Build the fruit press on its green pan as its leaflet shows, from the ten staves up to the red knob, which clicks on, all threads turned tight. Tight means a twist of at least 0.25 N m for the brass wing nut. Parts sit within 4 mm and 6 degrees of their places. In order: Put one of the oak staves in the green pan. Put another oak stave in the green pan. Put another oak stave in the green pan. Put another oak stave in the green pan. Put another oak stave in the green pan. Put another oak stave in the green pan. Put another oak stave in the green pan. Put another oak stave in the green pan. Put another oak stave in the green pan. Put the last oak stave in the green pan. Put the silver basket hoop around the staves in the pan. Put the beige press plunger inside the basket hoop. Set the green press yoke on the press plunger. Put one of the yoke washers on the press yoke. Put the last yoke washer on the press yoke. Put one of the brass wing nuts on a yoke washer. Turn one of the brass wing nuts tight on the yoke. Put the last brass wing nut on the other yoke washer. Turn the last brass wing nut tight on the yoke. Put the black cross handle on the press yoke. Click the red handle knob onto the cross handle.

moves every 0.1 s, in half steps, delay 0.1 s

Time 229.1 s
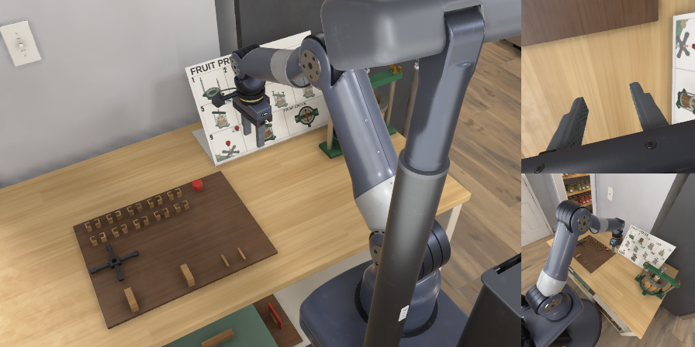C543 R486718509500600500442500581051e527618446

R409536432500480500500
R409536432499480502500
R409534432499480502500
R410532433500480500500
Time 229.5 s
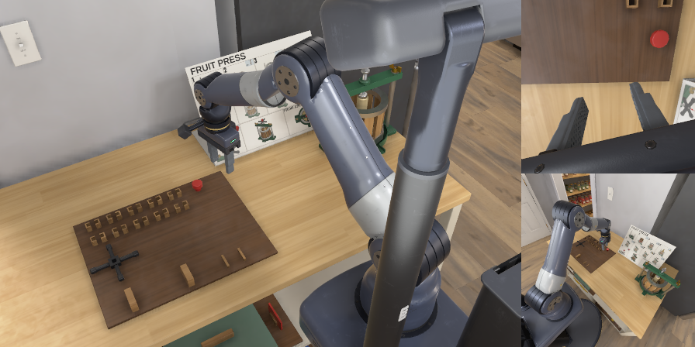C543 R465727494500600500430500571051e515622441

R406534432500480500500
R408534433499480502500
R409534432499480502500
R409532432500480503500
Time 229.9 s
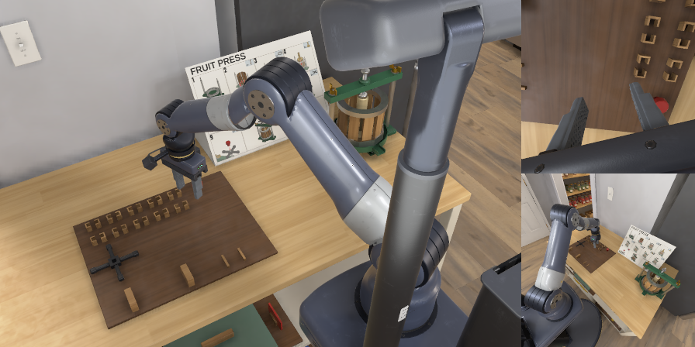C543 R445735479501600500420501560051e503629437

R409532434500480503500
R406534432500480500500
R409534432500480500500
R410534433500480503500
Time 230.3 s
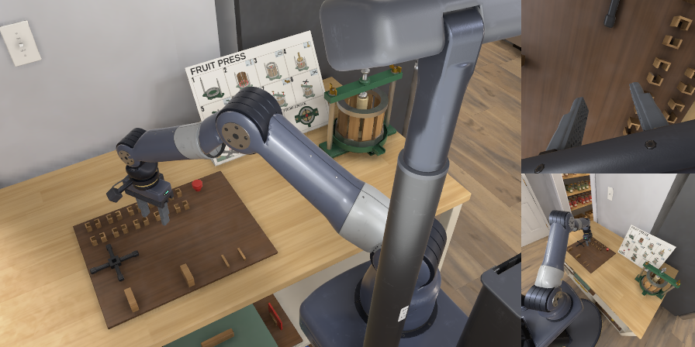C543 R424743464501600500411501546051e490641430

R414532435500482503500
R423528443499484502500
R442522457500486500500
R465512473
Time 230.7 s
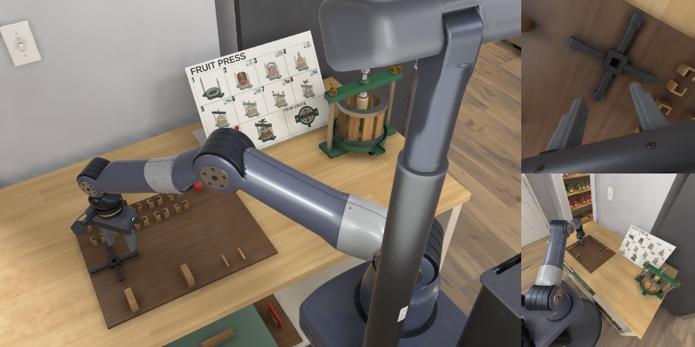C543 R405751450501600500406501533051e479658423

R487502487
hold
R502498501499498502500
hold
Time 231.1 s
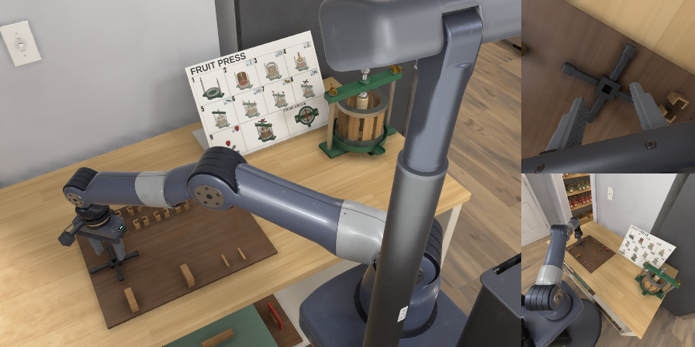C543 R400752446501600500405501530051e476664421

R503498500
R504508498500500500497
R504528498
R503540500
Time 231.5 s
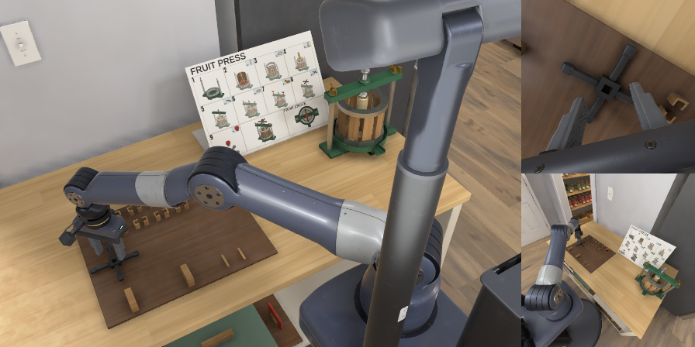C543 R400753446501600500404501529050e476665422

R503536500
R503522500
hold
hold
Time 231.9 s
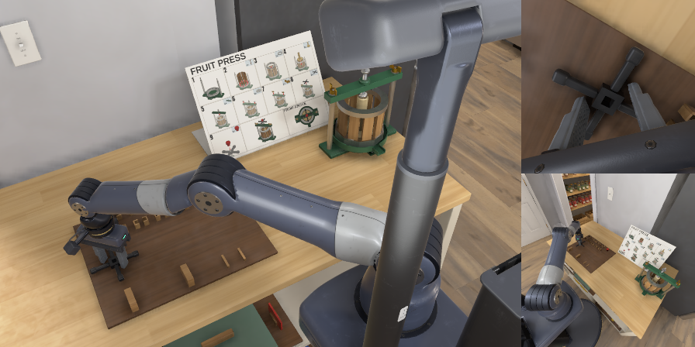C543 R400761446501600500404501529048e475670422

hold
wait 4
R504498501
hold
hold
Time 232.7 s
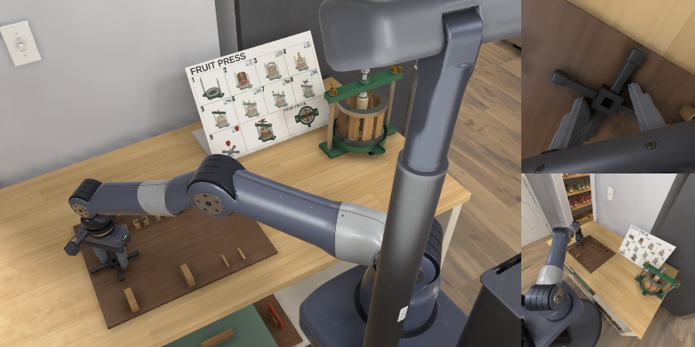C543 R400761446501600500404501529048e475669422

hold
R501498498502500501476
hold
hold
hold
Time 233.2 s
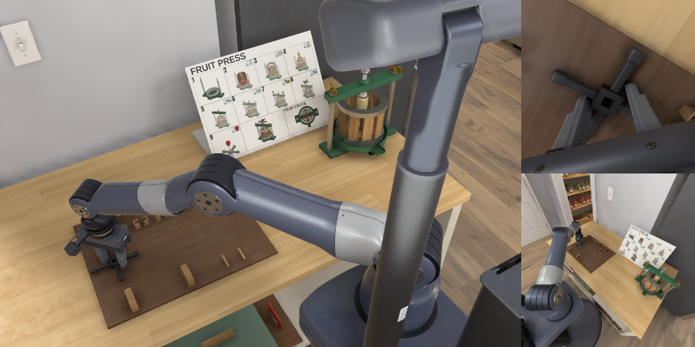C543 R400761446500600500404500529037e475669422

hold
hold
R503490500
R503476500
R512464504500502500500
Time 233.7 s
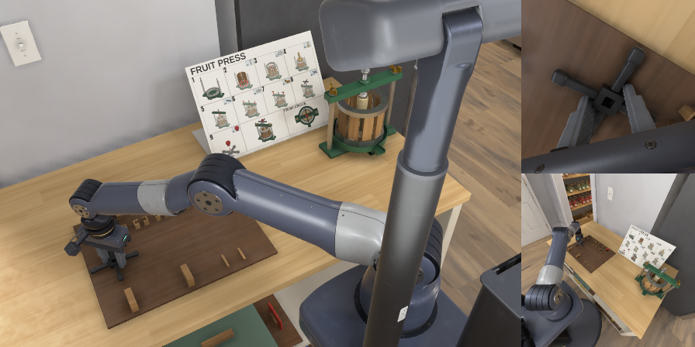C543 R400761446500600500404500529036e475669422

R525456514500506500500
R548450530500514500500
R573450547500520500500
R590452557500524500500
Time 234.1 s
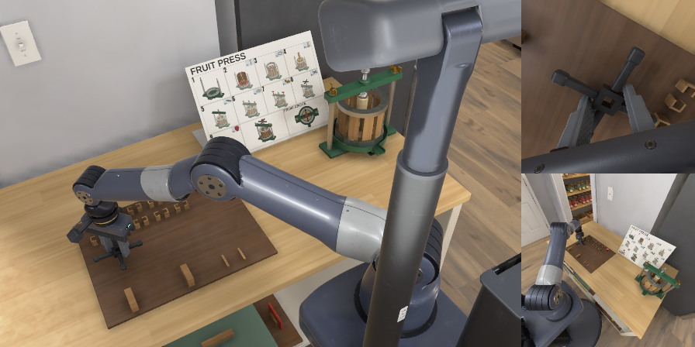C543 R406752450500600501406500535036e479657423

R596456562500526500500
R599458565500528500500
R599460562500528500500
R597460561500528500500
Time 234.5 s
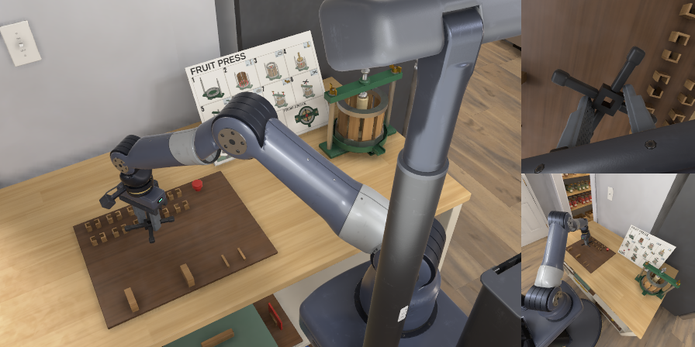C543 R426742464500600500415499553036e491638430

R600458563498528499500
R598458563498528499500
R599458565501528498500
R598458563501528498500
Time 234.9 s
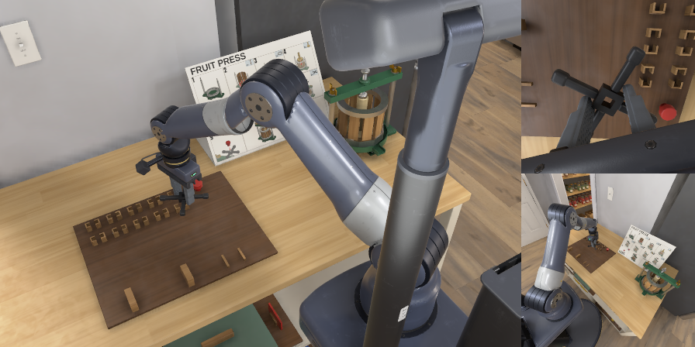C543 R447734478499600500428500570036e505627436

R596458562498528499500
R599456562498528499500
R599458562500526500500
R600458563501526498500
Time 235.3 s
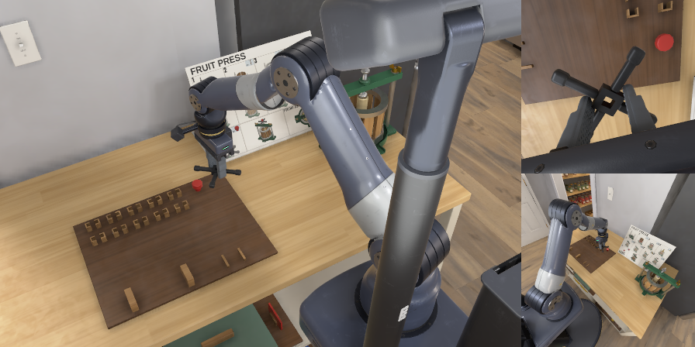C543 R468725492500600499445500583036e518619440

R598458563501528498500
R596460562500528500500
R596458562500528500500
R598458563501528498500
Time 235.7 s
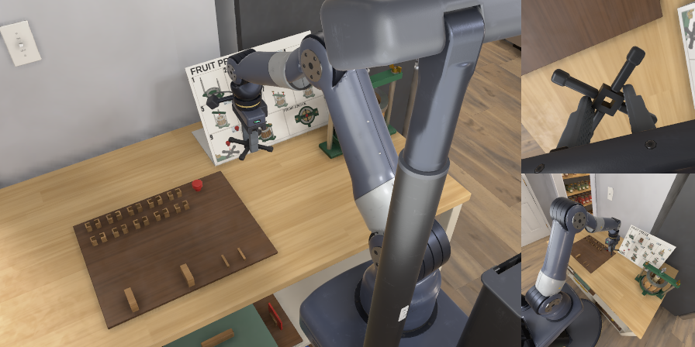C543 R489716506500600500464500593036e530615443

R596460562501526498500
R598458563500528500500
R598460563500528500500
R596460562501526498500
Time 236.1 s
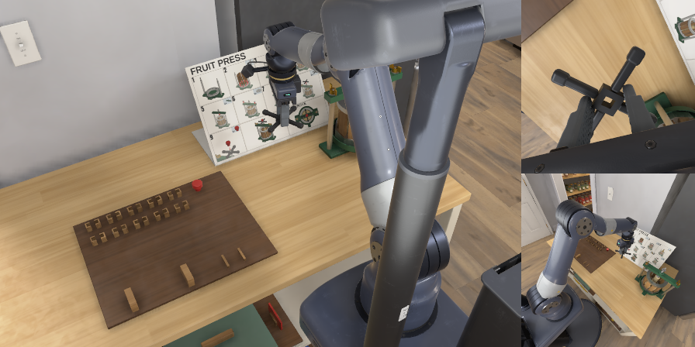C543 R511707521500600499484501599036e540614448

R596458562501528498500
R597458561500528500500
R597460561500528500500
R594460561501526498500
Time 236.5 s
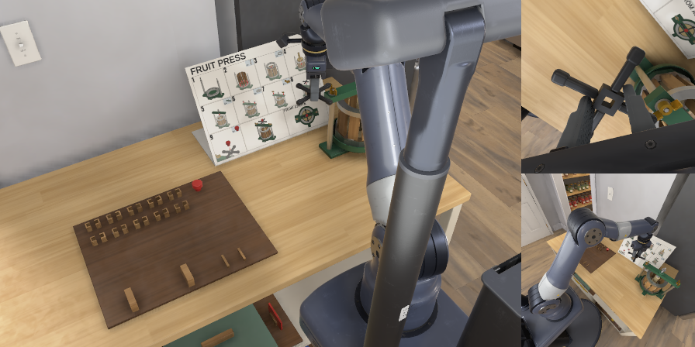C543 R532698535500600499506501600036e549618454

R594460561501526498500
R583464552500524500500
R562474538502518501500
R536484523503510500500
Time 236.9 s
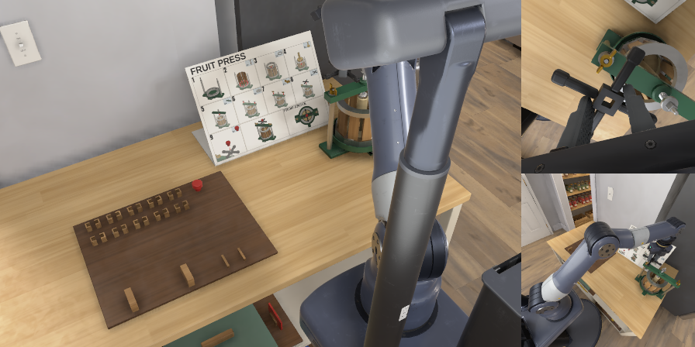C543 R552690548500600499525501597036e557626464

R515492507501504498500
hold
R500498497
hold
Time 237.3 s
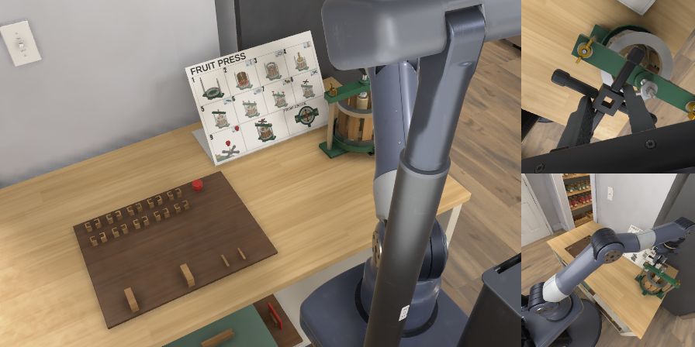C543 R557688552500600500530500596036e559629466

B500496500
B500483501
B501469501
B501460501
B501462502
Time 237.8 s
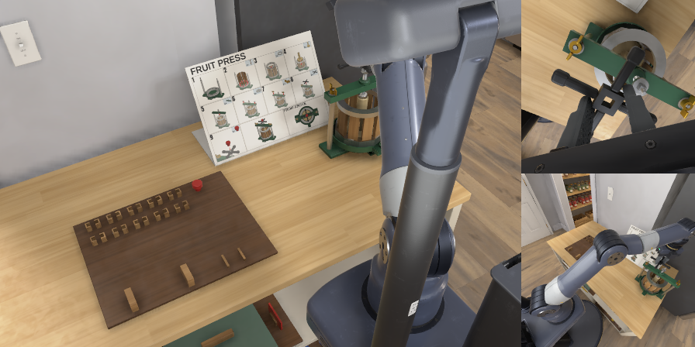C543 R562688555501600500529500596036e565629469

B501473502
hold
hold
hold
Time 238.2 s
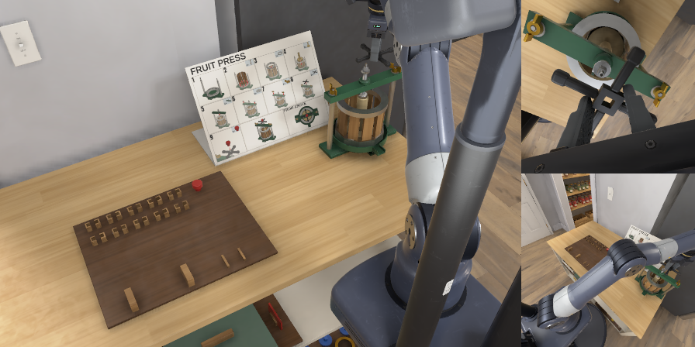C543 R573688561500600500529500596036e575629475

hold
hold
hold
hold
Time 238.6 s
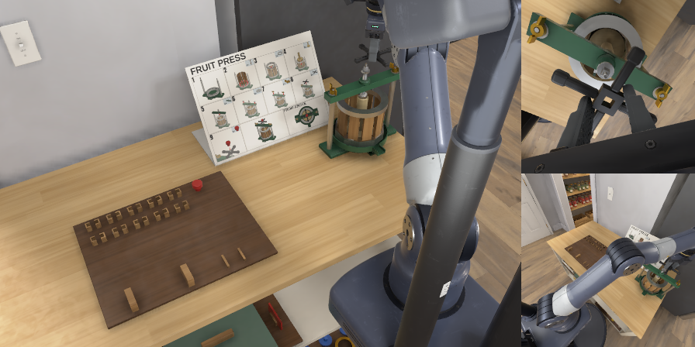C543 R572688561500600500529500596036e574629475

R489508501
R479520507503500500500
R481526505
R489524501
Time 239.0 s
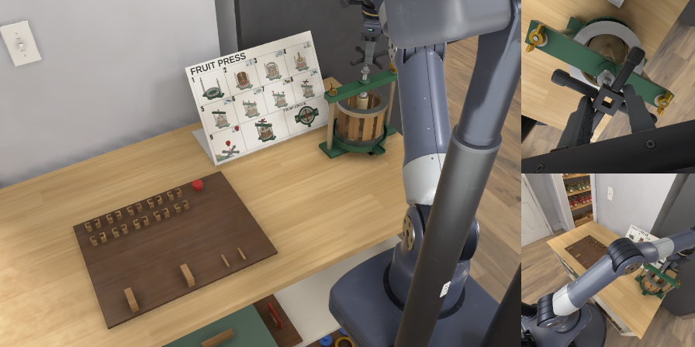C543 R569691562500600501529499596036e573630476

R496520499
R498516499
R501510498
R501510498
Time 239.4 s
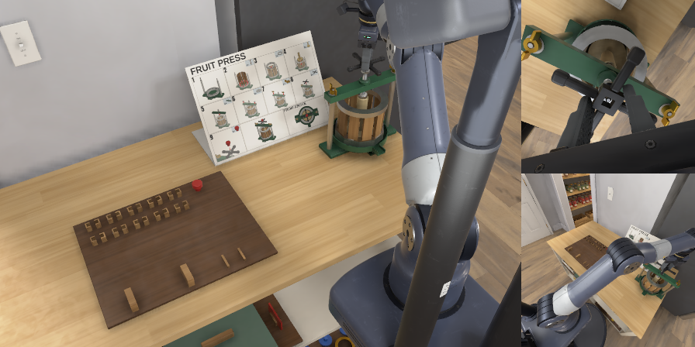C543 R568696562500600501529499596036e572631476

R501512498
R501514498
R500508497
R501502496
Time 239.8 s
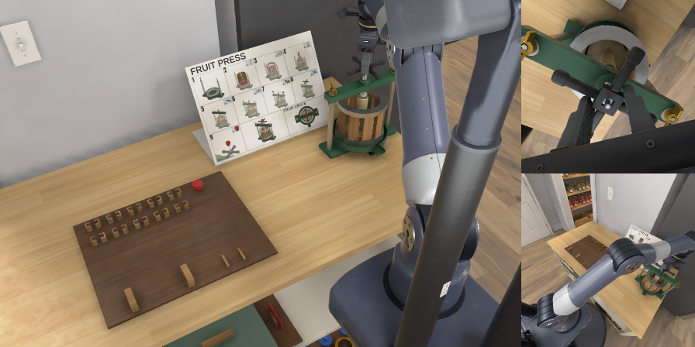C543 R568699562500600501529499596036e572631477

hold
R501500498
hold
R501500498500498500510
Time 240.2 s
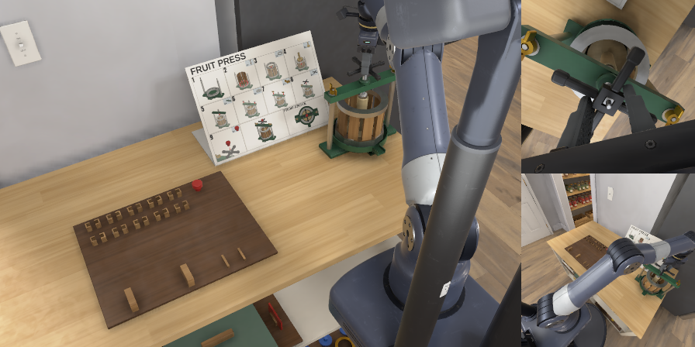C543 R568699562500600501529499596036e572631477

hold
R501500498501500498500
hold
R500492497
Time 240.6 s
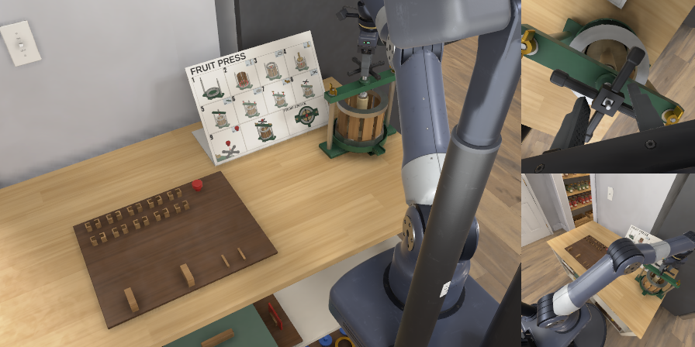C543 R568700562501600501528499596046e572631477

R501472498
R498454496
R485462491500496500500
R463482486500490500500
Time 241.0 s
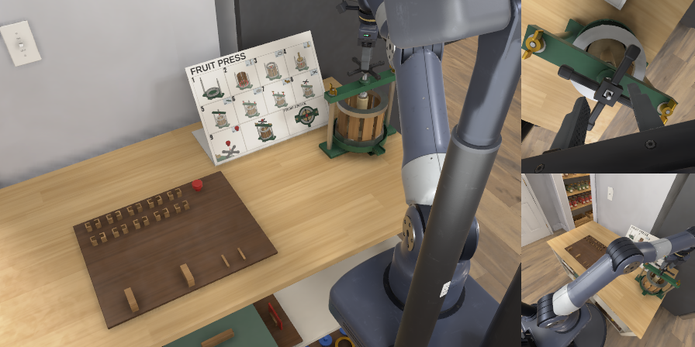C543 R567693562501600501528498596046e572630476

R433506476500484500500
R409520467502478501500
R397530460502474501500
R395538459500474500500
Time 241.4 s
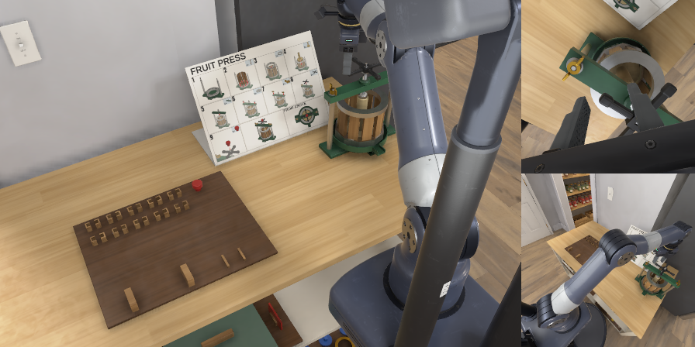C543 R551695556500600502514498599046e566626472

R396542457500474500500
R398546456500476500500
R400550453499476502500
R400552453497476500500
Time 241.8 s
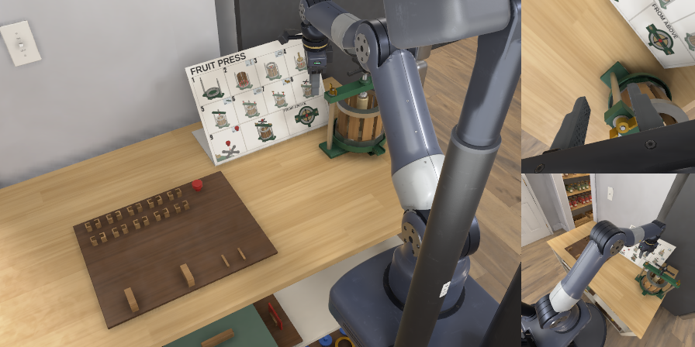C543 R528706547501600502495498600046e556624468

R403552455497478500500
R402552454499478502500
R402550454500476500500
R400550453500476500500
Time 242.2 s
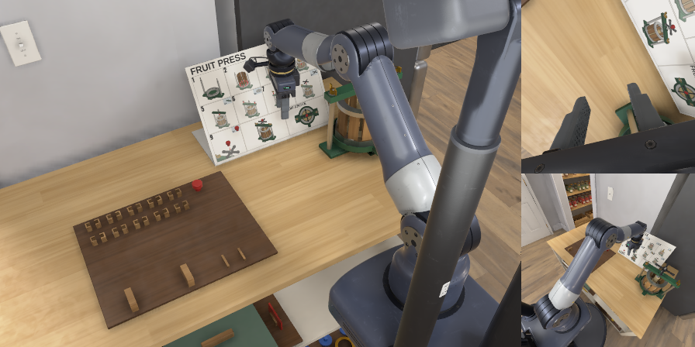C543 R506717537501600500477500597046e545627466

R402550457500476503500
R400550455499476502500
R399548457500476500500
R399550457502476501500
